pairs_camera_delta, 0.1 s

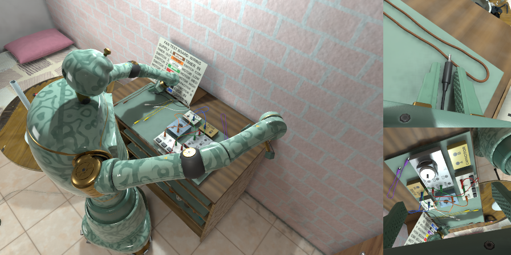R 191 67 962, -33 35 88, -73 49 -47, 110. L -278 -262 1633, -78 21 58, 27 -74 62, 19. Base. Camera 1948, 7 -63 -77

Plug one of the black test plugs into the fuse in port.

R: position x=+0 y=+0 z=+0 | L: position x=+0 y=+0 z=+1 rotation rx=+0.0 ry=+0.1 rz=+0.0 grip=-19 | base forward=+0 left=+0 turn_left=+0.0
